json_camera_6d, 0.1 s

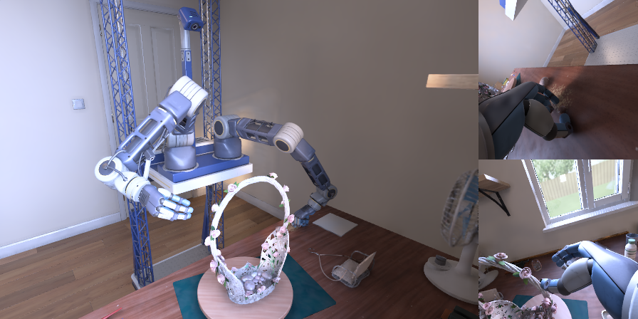R -132 120 669, 88 33 34, 25 29 -92, 36, tips 13 15 105, 20 63 105, 5 64 105, -9 34 56. L 282 317 1260, -6 96 29, 96 -2 27, 14, tips 14 -22 91, 14 -61 93, 5 -37 62, -8 -34 56. Camera 678, 0 -95 -30
{"right": {"position": [-0.132, 0.120, 0.669], "rotation": [0.410, -0.896, -0.173, 0.251, 0.293, -0.923], "gripper": 0.036, "thumb": [0.013, 0.015, 0.105], "index": [0.020, 0.063, 0.105], "middle": [0.005, 0.064, 0.105], "ring": [-0.009, 0.034, 0.056]}, "left": {"position": [0.282, 0.317, 1.260], "rotation": [-0.268, -0.289, 0.919, 0.962, -0.025, 0.272], "gripper": 0.014, "thumb": [0.014, -0.022, 0.091], "index": [0.014, -0.061, 0.093], "middle": [0.005, -0.037, 0.062], "ring": [-0.008, -0.034, 0.056]}}

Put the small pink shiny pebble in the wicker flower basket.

{"right": {"position": [-0.132, 0.119, 0.669], "rotation": [0.410, -0.896, -0.173, 0.251, 0.293, -0.923], "gripper": 0.036, "thumb": [0.013, 0.015, 0.105], "index": [0.020, 0.063, 0.105], "middle": [0.005, 0.064, 0.105], "ring": [-0.009, 0.033, 0.055]}, "left": {"position": [0.282, 0.318, 1.262], "rotation": [-0.266, -0.291, 0.919, 0.962, -0.021, 0.271], "gripper": 0.016, "thumb": [0.014, -0.020, 0.093], "index": [0.014, -0.056, 0.092], "middle": [0.005, -0.037, 0.062], "ring": [-0.008, -0.034, 0.056]}}
